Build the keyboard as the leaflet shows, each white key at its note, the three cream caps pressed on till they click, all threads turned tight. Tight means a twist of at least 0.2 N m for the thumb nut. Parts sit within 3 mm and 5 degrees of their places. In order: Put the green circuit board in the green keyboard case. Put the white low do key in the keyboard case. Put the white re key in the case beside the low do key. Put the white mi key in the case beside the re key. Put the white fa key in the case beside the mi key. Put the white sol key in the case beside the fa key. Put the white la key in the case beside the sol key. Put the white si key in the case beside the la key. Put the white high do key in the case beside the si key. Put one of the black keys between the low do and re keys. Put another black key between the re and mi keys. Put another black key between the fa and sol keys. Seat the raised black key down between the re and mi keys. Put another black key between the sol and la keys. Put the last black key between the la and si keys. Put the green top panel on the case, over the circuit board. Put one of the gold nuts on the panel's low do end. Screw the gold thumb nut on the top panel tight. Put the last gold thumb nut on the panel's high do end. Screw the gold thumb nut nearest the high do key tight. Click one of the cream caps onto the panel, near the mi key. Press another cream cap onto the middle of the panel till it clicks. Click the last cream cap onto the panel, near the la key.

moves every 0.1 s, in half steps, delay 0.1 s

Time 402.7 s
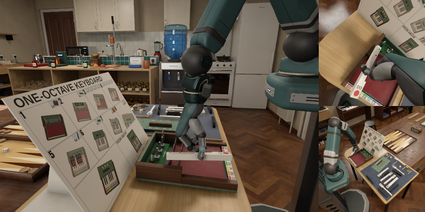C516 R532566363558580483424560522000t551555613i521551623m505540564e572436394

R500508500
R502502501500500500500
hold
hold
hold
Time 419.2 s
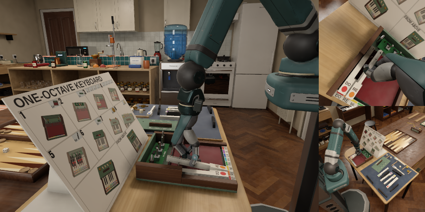C516 R529575369557580482424560524000t545559610i521549621m505540564e566441395

hold
R501502502t503493503
hold
Rt503493503
Rt501493504
Rt502493503
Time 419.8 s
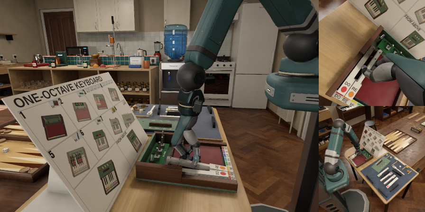C516 R529576370557580482424560524000t548553613i521549621m505540564e566442395

Rt501493503
Rt501494502
hold
hold
R501498502t504496502
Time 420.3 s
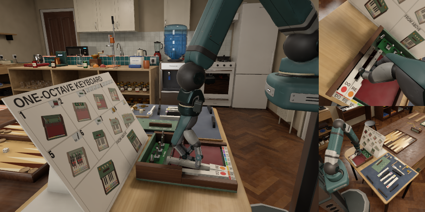C516 R529576370557580482424560524000t549543617i521549621m505540564e566442395

R501494502t505496502
R501482504t506496501
R501472504t506498499
R502472501t506499498
R502480501t506500498
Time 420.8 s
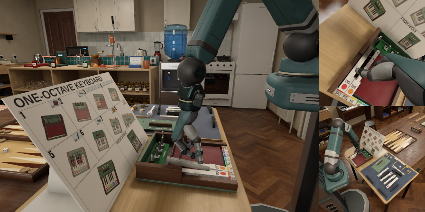C516 R530572370557580482424560524000t557538618i521549621m505540564e567439396

R500488500t506500498
Rt506501497
Rt506501497
Rt505501497
Rt498500501
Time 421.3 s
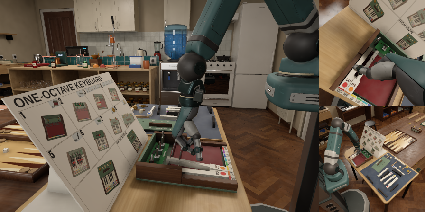C516 R530569370557580482424560524000t567539614i521549621m505540564e569437397

Rt504501498
Rt503501498
hold
Rt502500498
Rt502500499
Rt502500499
Rt502500499
Rt502501499
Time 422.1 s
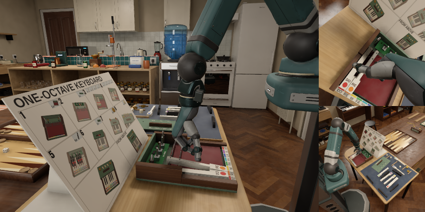C516 R530569370557580482424560524000t573540610i521549621m505540564e569438397

Rt502501499
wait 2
R493502496
R483504490
R475508486
R473512485
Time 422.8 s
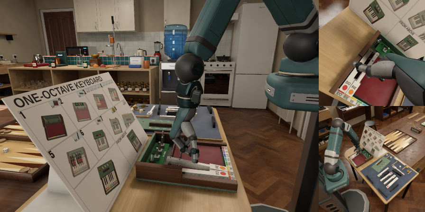C516 R528570369557580482424560524000t574541610i521549621m505540564e568439397

R480516489
R493518496
R499514498
R499510498
R500508500
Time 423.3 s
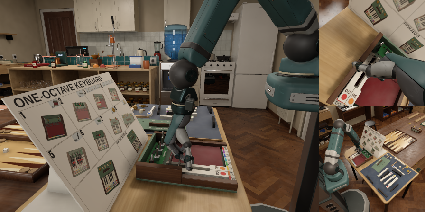C516 R524574367558580482424560524000t574541610i521549621m505540564e565443395

R501506504
R502498508
R503490510
R501480510
R503476510
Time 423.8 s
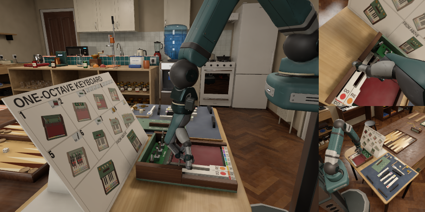C516 R524573368557580482424560524000t574541610i521549621m505540564e565443395

R502484508
hold
hold
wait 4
R501496504
R501490512
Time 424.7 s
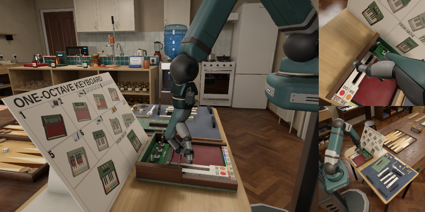C516 R525570369557580482424560524000t574541610i521549621m505540564e566440397

R503488539
R504488565
R508492591
R508496608
R509498616
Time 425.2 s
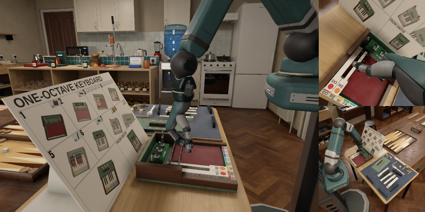C516 R526568382557580482424560524000t574541610i521549621m505540564e567437404

R509500618
R510498616500498500500
R509500618
R509500618
R509500618
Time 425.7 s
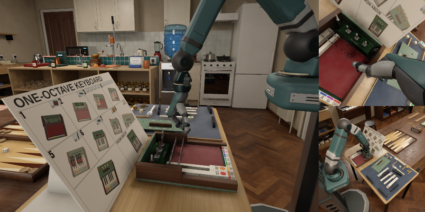C516 R528568412557580482423560523000t574541610i521549621m505540564e568433420

R509498616
R509498616
R509500616
R509500616
R509500616
